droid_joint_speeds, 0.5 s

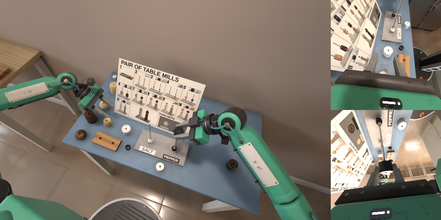R joints 74 41 -64 106 -67 74 -43, 524 -51 224, -19 68 -71, -96 -27 0, 37. L joints 61 76 -66 112 -57 60 -61, 510 288 137, 8 -74 -67, -99 -11 0, 44. Torso joints 580. Base. Camera 242 -109 806, 50 21 -84, 45 -89 4

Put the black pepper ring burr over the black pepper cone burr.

[-0.08, 0.00, -0.03, 0.00, -0.06, -0.05, -0.05, 0.80, 0.00, 0.00, 0.00, 0.00, 0.00, 0.00, 0.00, 0.60, 0.000, 0.000, 0.000, 0.000]
